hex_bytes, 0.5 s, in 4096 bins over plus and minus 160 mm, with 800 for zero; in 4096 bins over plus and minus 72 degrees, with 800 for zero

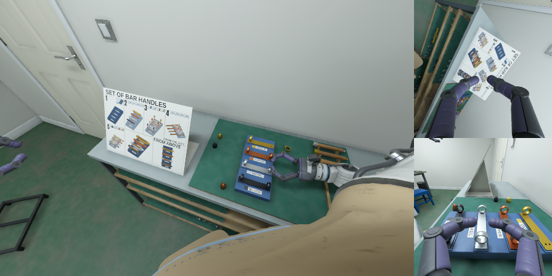R 247 510 313, -92 21 34, 34 0 94, 19, tips 0 -18 130, 0 17 130. L -439 280 204, 22 67 71, -33 -64 70, 14, tips 0 16 146, 0 -15 147. Base. Head -26 49. Camera 1411, 0 75 66, 100 0 0

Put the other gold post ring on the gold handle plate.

87D8017E8800800800B818008008008008008008057FD7FB800800800E42800800800800800800800800800800800
